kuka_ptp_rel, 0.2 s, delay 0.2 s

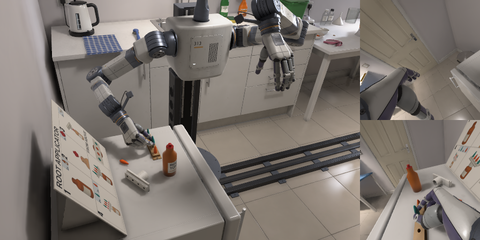R joints -36 48 33 120 90 -46 25, 417 -351 892, 20 76 -62, 97 -26 -1, 2, tips 16 34 124, 16 58 125, 7 45 63, -10 43 56, -22 42 51. L joints 109 8 -71 68 67 -98 56, 625 -17 1226, 0 0 -100, -100 0 0, 96, tips 15 12 123, 21 -106 124, 4 -106 125, -13 -107 122, -28 -104 102. Torso joints 658. Base. Camera 1301 -581 1638, -76 30 -57, 35 94 3

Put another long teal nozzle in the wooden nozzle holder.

R: PTP_REL {A1 0.28, A2 -0.18, A3 -0.86, A4 -0.52, A5 -0.37, A6 0.41, A7 -0.64}
R: GRIP(0.0)
R: SET_index({index_x -0.7, index_y 0.6, index_z 1.0})
